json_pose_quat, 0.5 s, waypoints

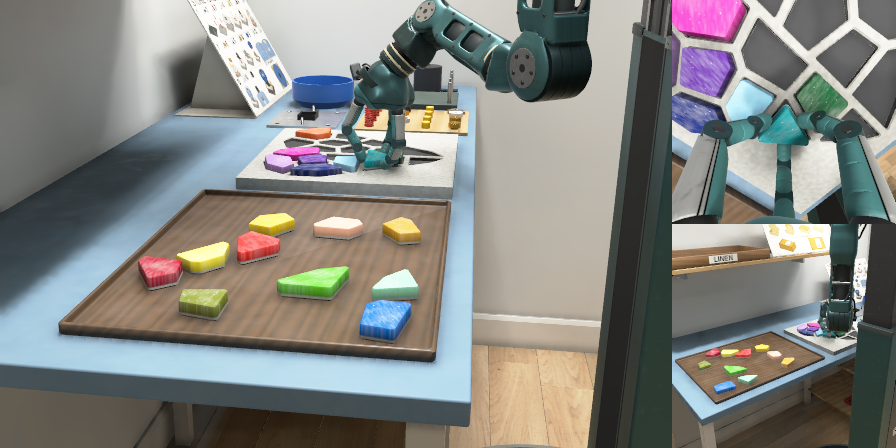R 305 -229 39, 9 -13 -99, -99 -11 -8, 34, tips 0 -25 152, 22 13 152, -21 12 153. Base. Camera 262 1184 395, 8 -94 -32, -100 -8 0
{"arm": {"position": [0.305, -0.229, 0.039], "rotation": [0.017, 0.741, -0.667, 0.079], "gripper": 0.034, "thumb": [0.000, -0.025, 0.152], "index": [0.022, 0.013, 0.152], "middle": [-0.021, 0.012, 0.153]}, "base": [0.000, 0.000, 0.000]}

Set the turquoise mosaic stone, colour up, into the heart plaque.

{"arm": {"position": [0.305, -0.230, 0.040], "rotation": [0.017, 0.744, -0.664, 0.079], "gripper": 0.039, "thumb": [0.000, -0.028, 0.153], "index": [0.024, 0.014, 0.152], "middle": [-0.023, 0.013, 0.153]}}
